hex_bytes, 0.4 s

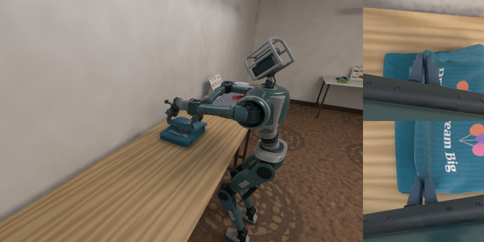R 77 615 1232, -45 87 20, 36 -3 93, 6. L -99 614 1346, -38 84 39, 68 -3 73, 7. Base. Camera 1530, 0 43 90, 100 -1 0

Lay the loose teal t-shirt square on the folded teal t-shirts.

7AF6FA8E984F7C8818F4174B6F68B48497B4837F3A800800800
